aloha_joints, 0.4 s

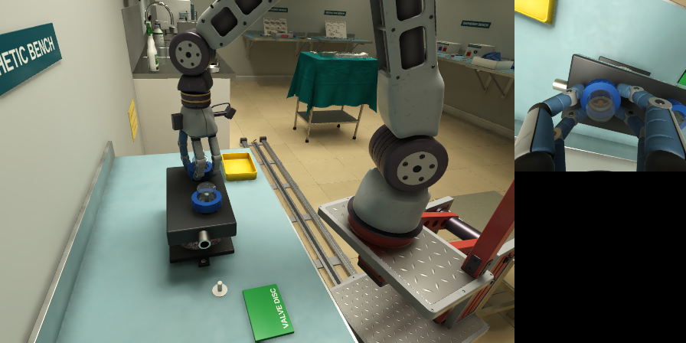R joints 29 15 117 0 48 -127, 696 -223 152, 0 0 -100, -13 99 0, 43, tips 19 -28 146, 18 30 146, -18 27 146, -18 -25 146. Torso joints 361. Base. Camera 851 347 490, -41 -76 -51, -89 45 6
[0.512, 0.253, 2.038, -0.001, 0.846, -2.210, 0.34, 0.019, -0.028, 0.146, 0.018, 0.030, 0.146, -0.018, 0.027, 0.146, -0.018, -0.025, 0.146, 0.361, 0.000, 0.000, 0.000]

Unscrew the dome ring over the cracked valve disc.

[0.511, 0.248, 2.045, -0.001, 0.847, -2.904, 0.35, 0.019, -0.029, 0.146, 0.018, 0.032, 0.146, -0.018, 0.028, 0.146, -0.018, -0.025, 0.147, 0.361, 0.000, 0.000, 0.000]
